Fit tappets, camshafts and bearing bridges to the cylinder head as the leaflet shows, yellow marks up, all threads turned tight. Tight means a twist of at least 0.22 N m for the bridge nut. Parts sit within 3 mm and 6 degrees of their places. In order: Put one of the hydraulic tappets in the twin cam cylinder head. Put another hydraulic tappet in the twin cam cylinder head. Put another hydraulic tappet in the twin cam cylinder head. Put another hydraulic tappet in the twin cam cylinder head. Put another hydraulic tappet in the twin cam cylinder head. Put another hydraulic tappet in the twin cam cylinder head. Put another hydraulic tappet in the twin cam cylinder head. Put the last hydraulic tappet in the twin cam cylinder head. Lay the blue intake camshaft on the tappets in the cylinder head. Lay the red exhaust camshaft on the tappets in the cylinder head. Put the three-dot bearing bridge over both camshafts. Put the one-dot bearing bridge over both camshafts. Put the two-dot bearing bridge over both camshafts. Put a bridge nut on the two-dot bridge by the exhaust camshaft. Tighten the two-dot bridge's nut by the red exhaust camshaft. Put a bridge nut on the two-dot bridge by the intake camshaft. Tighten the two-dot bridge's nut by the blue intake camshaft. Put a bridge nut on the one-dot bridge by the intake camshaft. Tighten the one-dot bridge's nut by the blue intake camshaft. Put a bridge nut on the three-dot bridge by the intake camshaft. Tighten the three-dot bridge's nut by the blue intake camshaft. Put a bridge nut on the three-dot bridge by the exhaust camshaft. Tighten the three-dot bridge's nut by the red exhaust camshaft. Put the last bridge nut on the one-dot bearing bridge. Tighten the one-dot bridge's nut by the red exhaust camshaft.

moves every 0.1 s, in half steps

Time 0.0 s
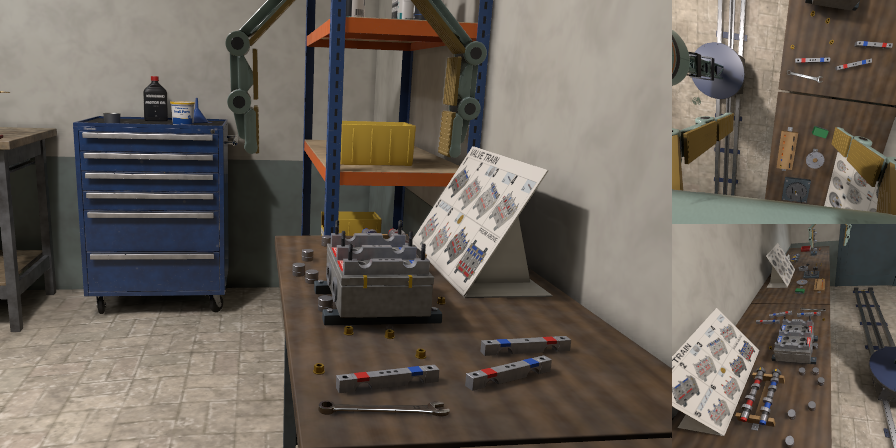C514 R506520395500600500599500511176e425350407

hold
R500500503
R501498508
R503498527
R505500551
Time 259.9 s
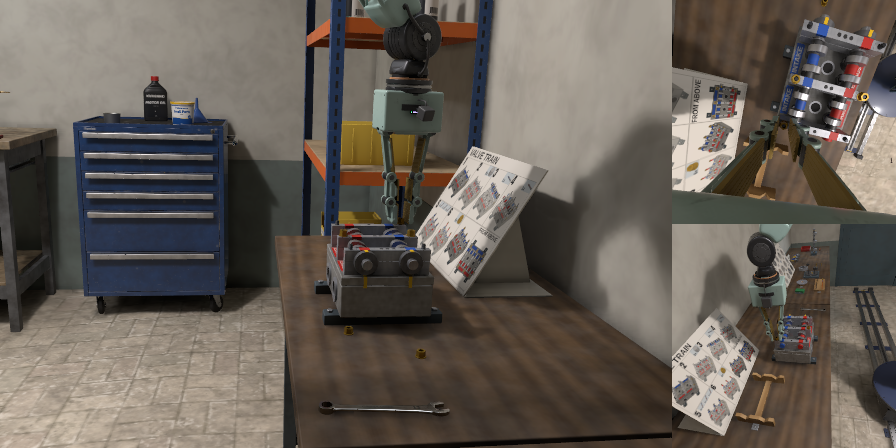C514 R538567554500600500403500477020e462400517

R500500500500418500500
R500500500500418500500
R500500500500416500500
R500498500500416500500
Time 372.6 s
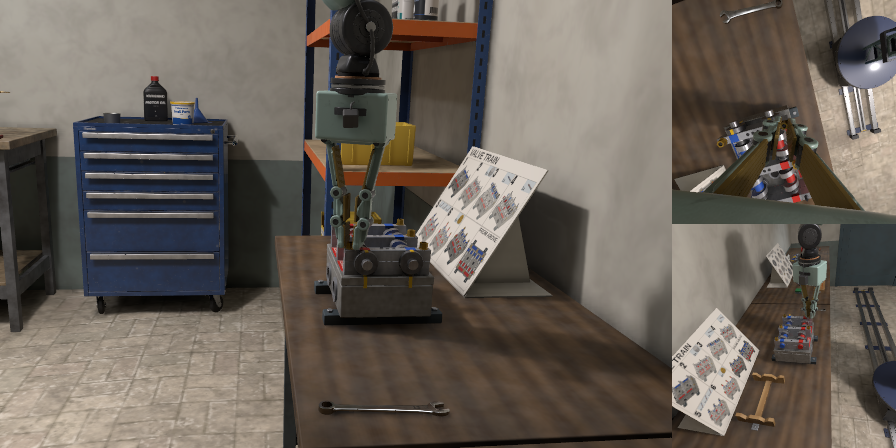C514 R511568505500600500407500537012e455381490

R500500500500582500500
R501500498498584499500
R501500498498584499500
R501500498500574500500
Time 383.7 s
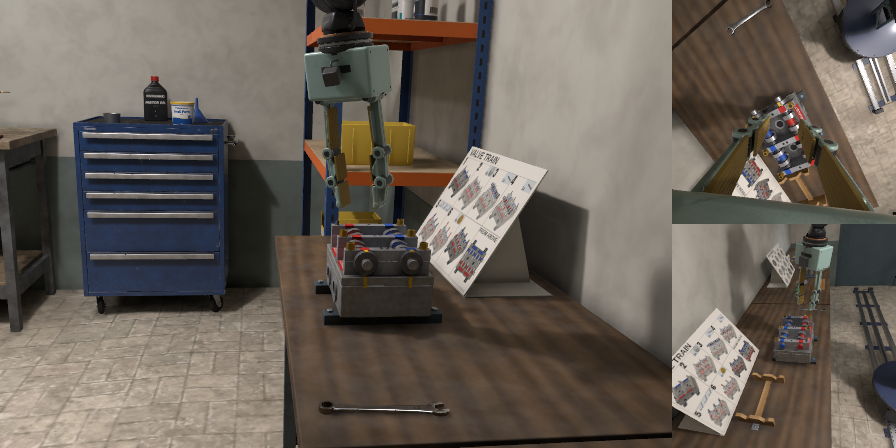C514 R515551510516599504412512546065e441367489

R500508517496448475535
R498502516495452476500
R496500512496464482500
R496498509497474488500
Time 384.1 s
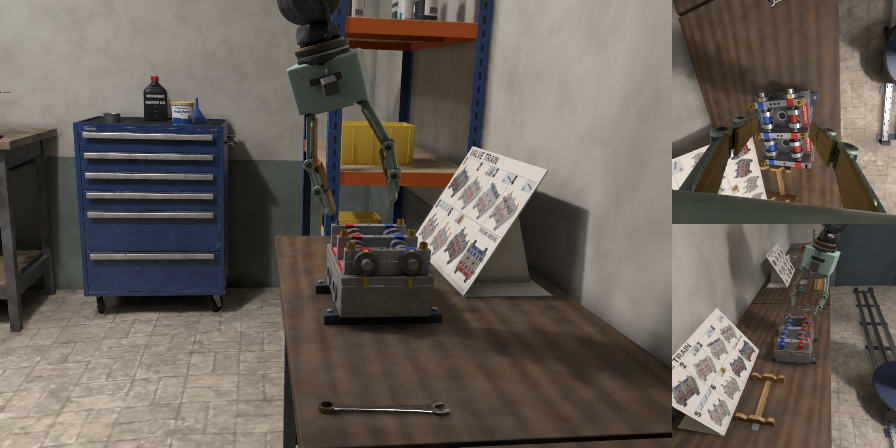C514 R514552513530595509405528514100e439366490

R494498508497478490500
R496498509497480490500
R494500508495480489500
R491504513492480487500
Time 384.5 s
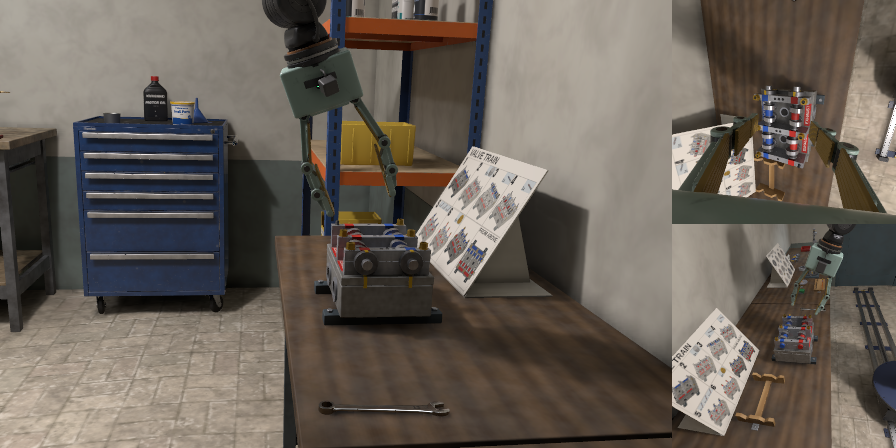C514 R514551515535593511407536498100e438365491

R487506518490478483500
R484510518487476481500
R481516516482476480500
R475520514478474476500
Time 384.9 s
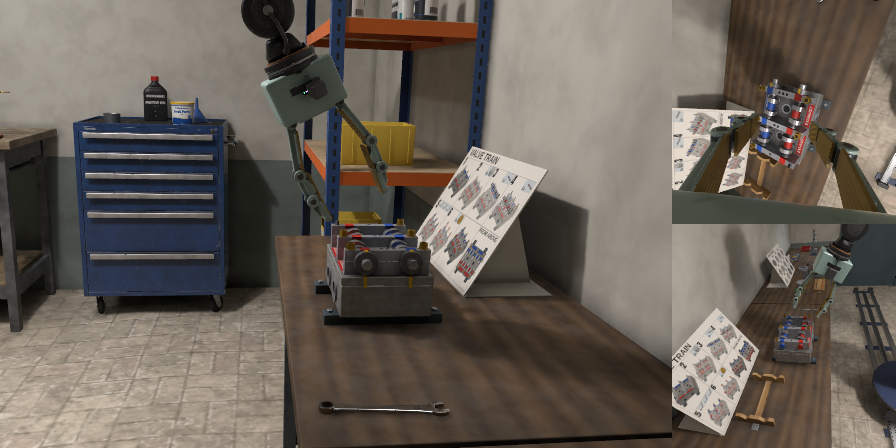C514 R510553518545589510414546479100e437367497

R471524509472474474500
R465520497464478471500
R463512486457480471500
R459504475453482473500
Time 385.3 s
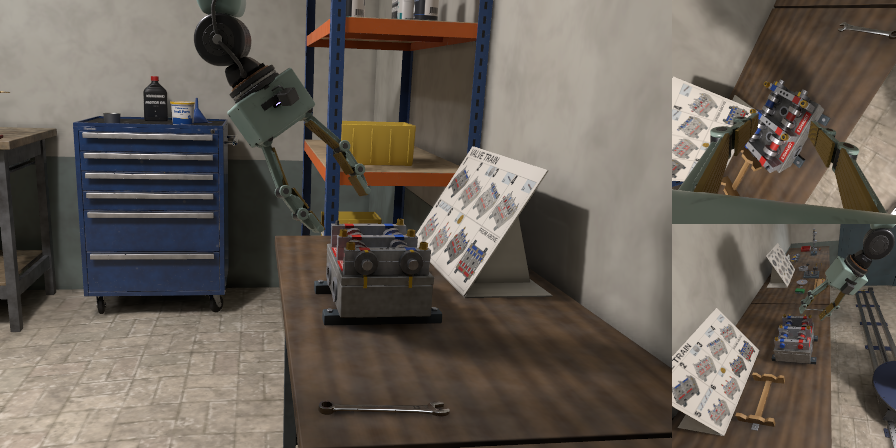C514 R503557518561579499430553452100e438373512

R460502466450484474500
R460510463447486474500
R463518463446488476500
R463520463446490479500
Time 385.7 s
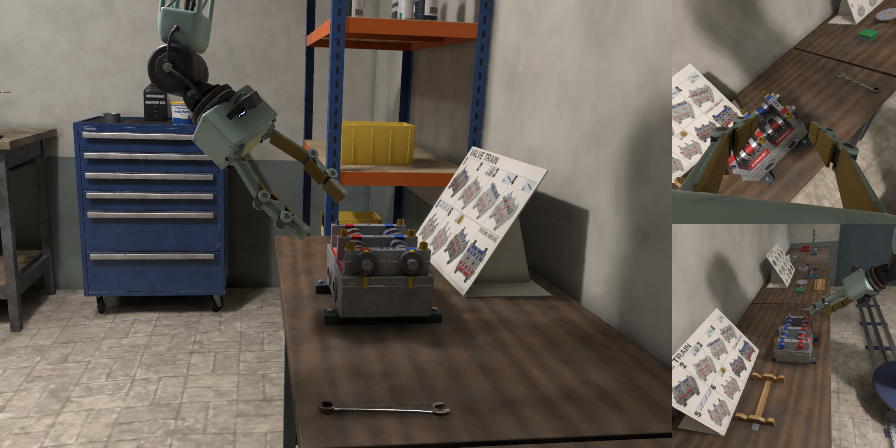C514 R495559511575564483447542426100e441387532

R463518466448492480500
R462516470449494478500
R464514474449496478500
R467516481454496482500
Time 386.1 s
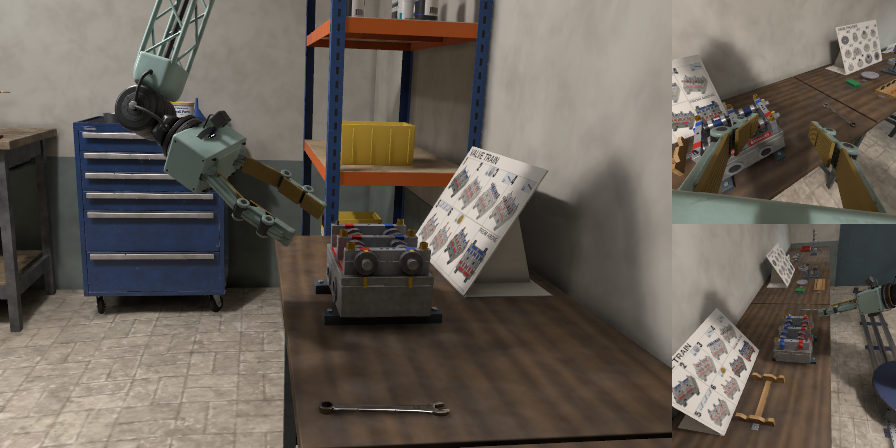C514 R487561504584545469457519412100e444411555

R469522485460496483500
R475532487471498486500
R483544493478500489500
R491558496487500493500
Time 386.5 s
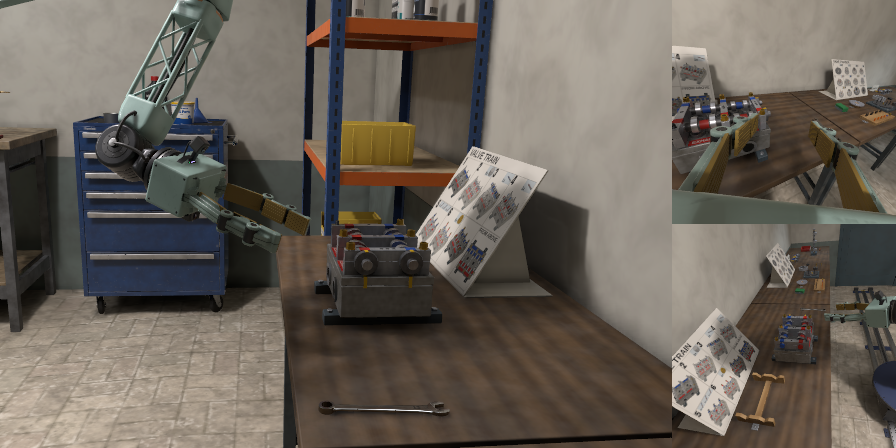C514 R482567501588530464461502408100e445437571

R493568500492500497500
R498572499
R500572500
R500574500
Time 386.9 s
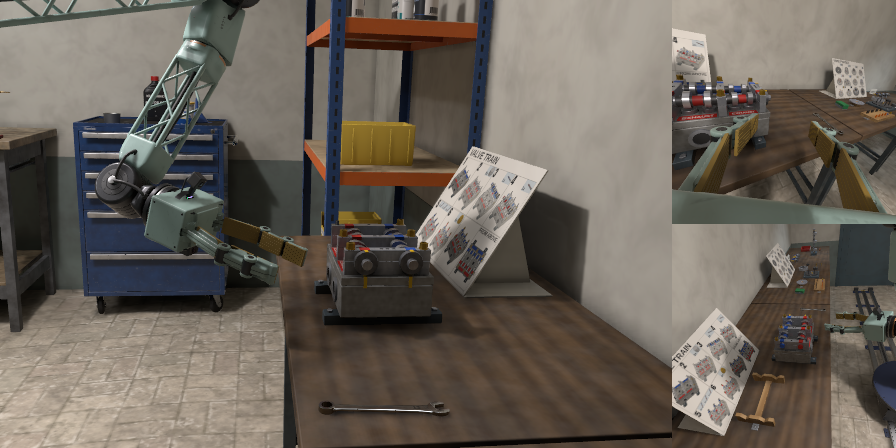C514 R481582501589527463461500408100e447458577

R497570500
R499560502
R500548500
R500530500
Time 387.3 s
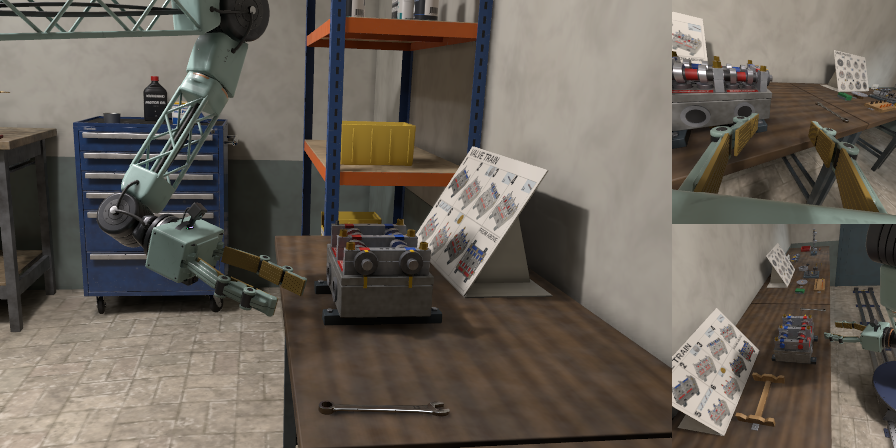C514 R481595501589526462461500408100e448472579

R500514500
R500504500
R500502500
hold
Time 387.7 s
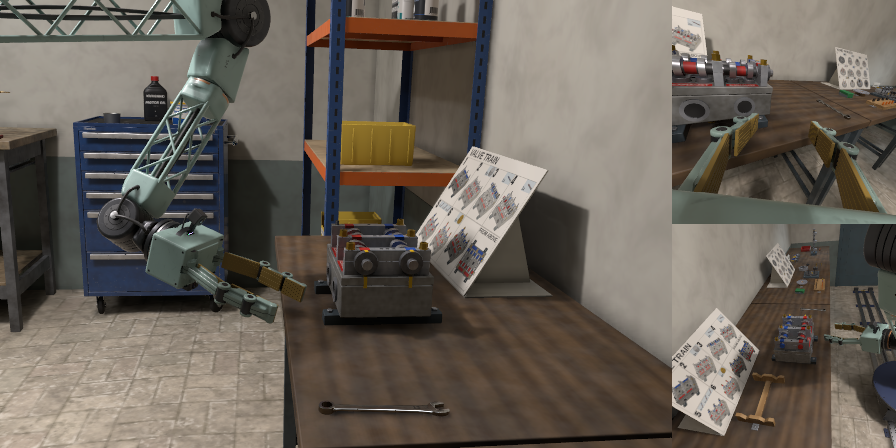C514 R481597501589527463461500408100e449474579

hold
R501500498
R503498492500502503500
R506494482501504506500
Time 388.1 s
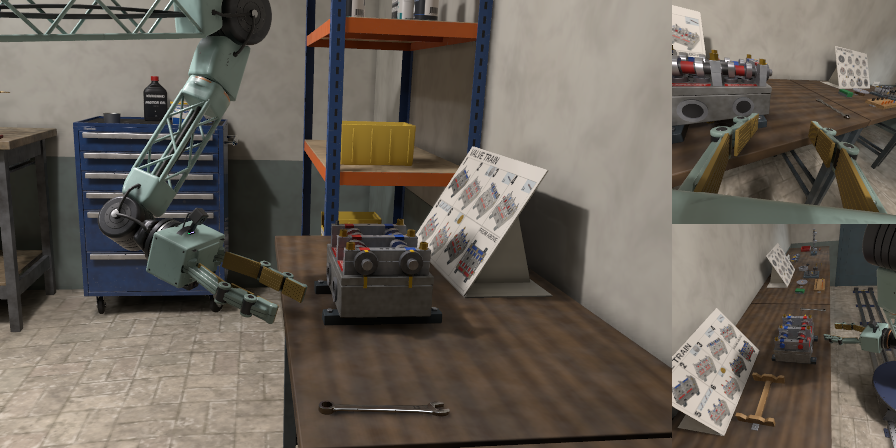C514 R481597500588528462461500408100e450473578

R509488470502504511500
R516482450504506518500
R521478434508508523500
R526482430512508528500
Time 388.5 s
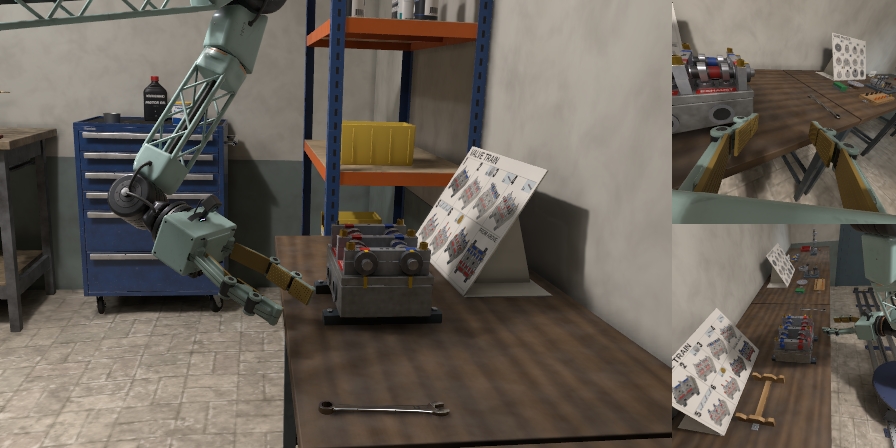C514 R485593489582541459456497410100e460459564

R526486433514508532500
R527488438517506532497
R529490449518500530500
R532492459519496531500
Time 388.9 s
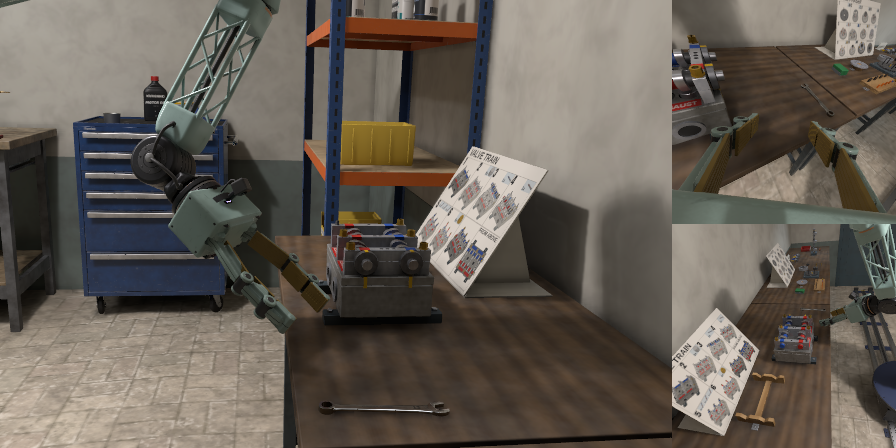C514 R491591477570561463455497411097e472433534

R533492467521492530472
R534490473522488531500
R537490480522482531500
R538486478521476530470
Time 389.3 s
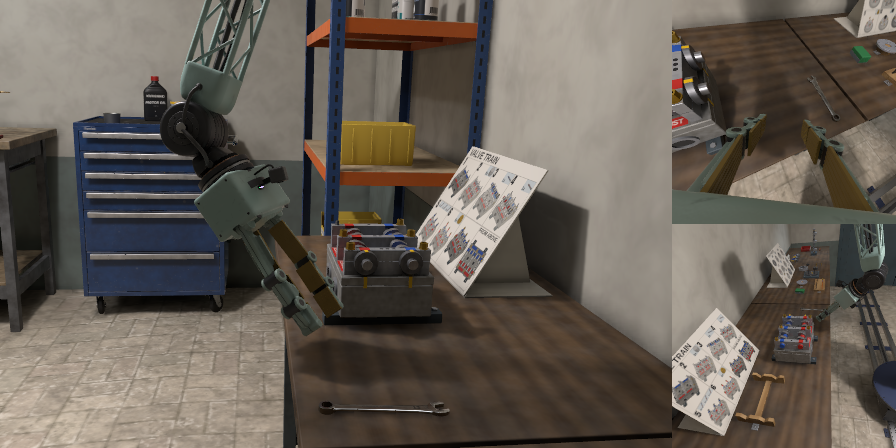C514 R499589472558578477463500407068e474410502

R536484477518470530500
R531482471514464532474
R524484460510460534500
R515490442507462535500
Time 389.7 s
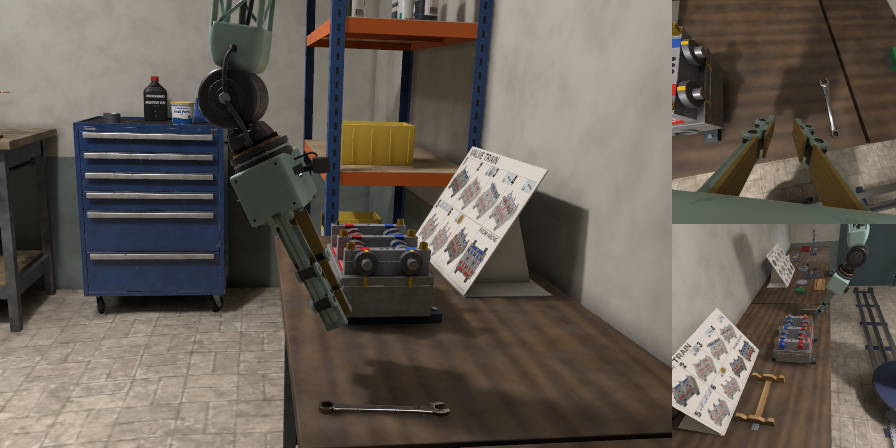C514 R504586466545589493484500401036e468393472

R505498417501470536500
R496508400497480538500
R490518401499488539500
R487526412500494534500
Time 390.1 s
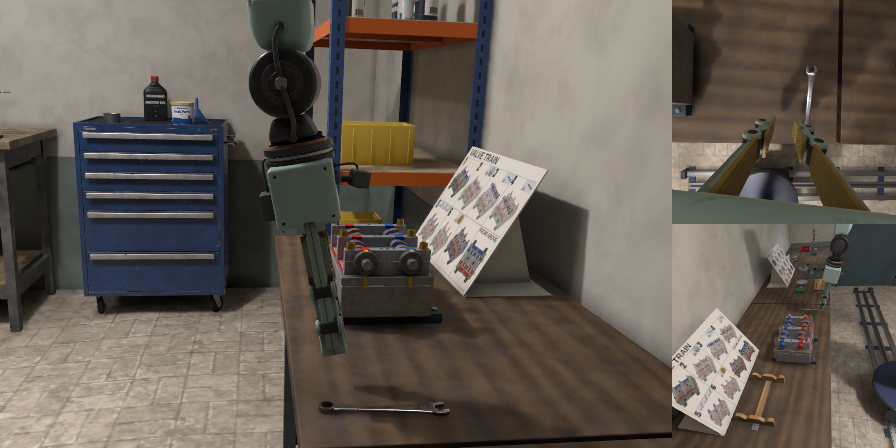C514 R503588444517599499501499400036e465389450

R487528426501496530500
R488530445501496523500
R493526455501498516500
R494520474500500510500
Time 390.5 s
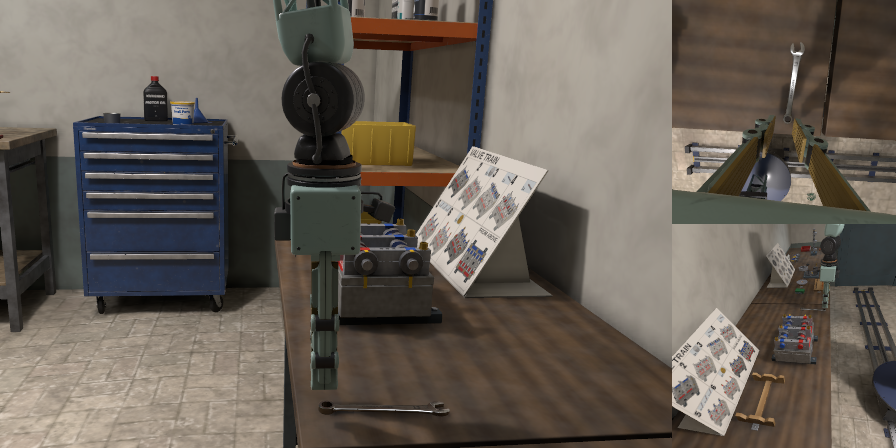C514 R501593433502600501504500400036e468394438

R497510490498500506500
R500504497
R500500500
hold
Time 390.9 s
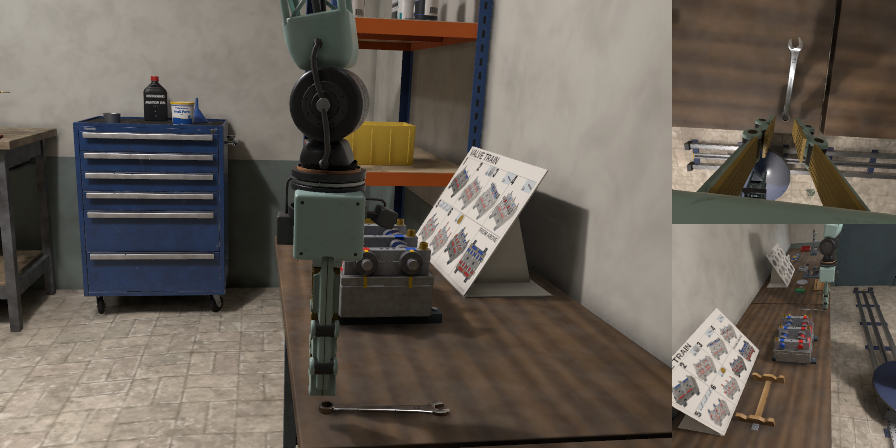C514 R500594432500600500504500400036e469396438

hold
R503506500
R502514497
R502522497
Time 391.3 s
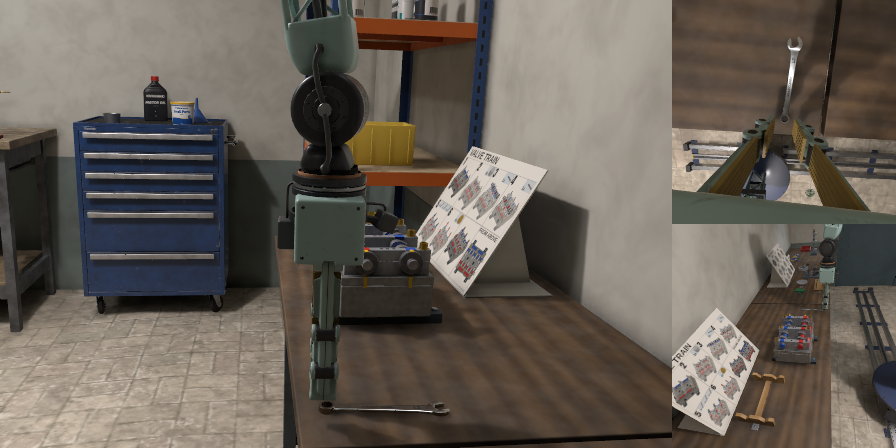C514 R501596432500600500504500400036e470397437

R501526498500498500500
R501528498
R500526500
R500518500
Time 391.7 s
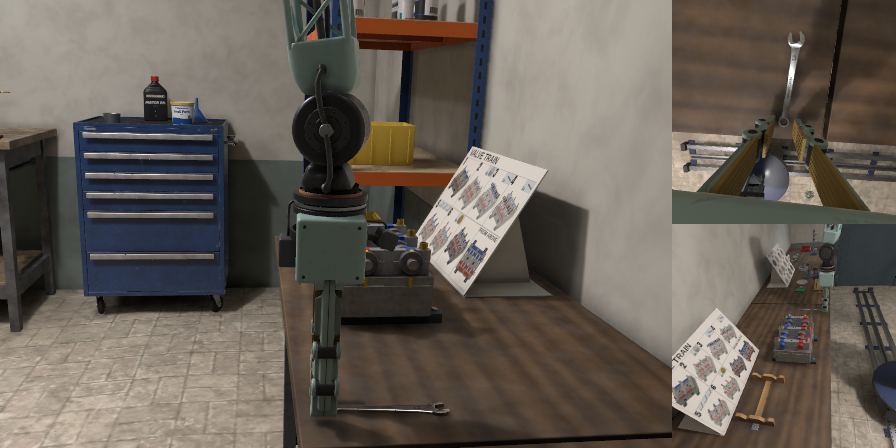C514 R501602432500600500505500400036e473402437

R500512500
R500506500
hold
hold
R500500500500500500464
